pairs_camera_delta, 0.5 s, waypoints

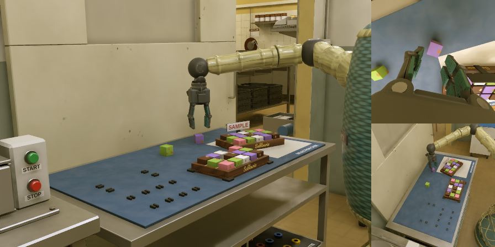R 58 1 1697, 2 98 18, 97 -7 22, 51. Camera 427, -2 -98 -19

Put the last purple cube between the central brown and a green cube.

position x=-4 y=+13 z=+19 rotation rx=+0.9 ry=+0.6 rz=+0.4
